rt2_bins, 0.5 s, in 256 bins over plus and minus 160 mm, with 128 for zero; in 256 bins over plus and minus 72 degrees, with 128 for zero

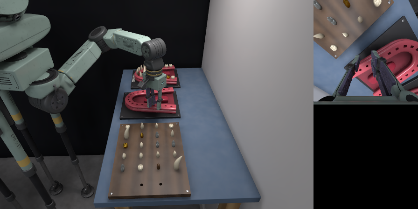R 655 82 61, 0 0 -100, -84 54 0, 30. Camera 770 -622 584, -12 80 -59, 99 14 -1

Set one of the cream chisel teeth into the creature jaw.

0 138 81 128 128 128 181 192
